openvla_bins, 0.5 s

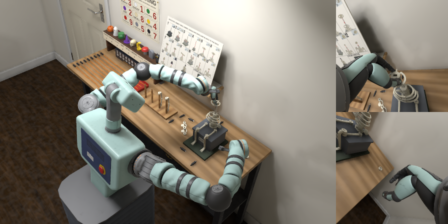R 341 226 1551, -2 73 68, 62 -53 58, 17, tips 13 18 104, 13 61 105, 5 36 62. L 251 -58 1709, 37 75 54, -27 65 -71, 11, tips 13 -21 105, 13 -54 106, 6 -37 56. Base. Camera 1409, 1 -73 -68

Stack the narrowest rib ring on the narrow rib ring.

128 128 128 128 128 128 56 128 128 128 128 128 128 128 128 128 130 135 133 128 128 128 0 128 128 128 128 128 128 128 128 128 128 128 128
